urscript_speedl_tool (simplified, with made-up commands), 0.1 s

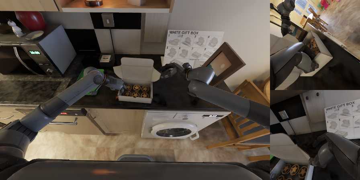R 173 426 463, -75 64 18, 23 0 97, 43, tips 16 17 123, 26 77 124, 6 77 124, -13 40 66. L -102 539 413, 8 95 31, -99 6 9, 3, tips 15 -36 123, 24 -55 125, 6 -56 124, -14 -42 56. Base. Head 1 52. Camera 590, 0 79 61, 100 0 0

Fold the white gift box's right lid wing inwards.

right: speedl(in_tool([-0.017, 0.061, -0.015, 0.42, -0.50, -0.36]), a=5)
right: rq_move(141)
right: set_thumb([0.000, 0.000, 0.000])
right: set_index([0.000, 0.000, 0.000])
right: set_middle([0.000, 0.000, 0.000])
right: set_ring([0.000, 0.000, 0.000])
left: speedl(in_tool([0.000, 0.000, 0.000, 0.00, 0.00, 0.00]), a=5)
left: rq_move(255)
left: set_thumb([0.000, 0.000, 0.000])
left: set_index([0.000, 0.000, 0.000])
left: set_middle([0.000, 0.000, 0.000])
left: set_ring([0.000, 0.000, 0.000])
set_base([0.000, 0.000, 0.00])
set_head([0.00, 0.00])
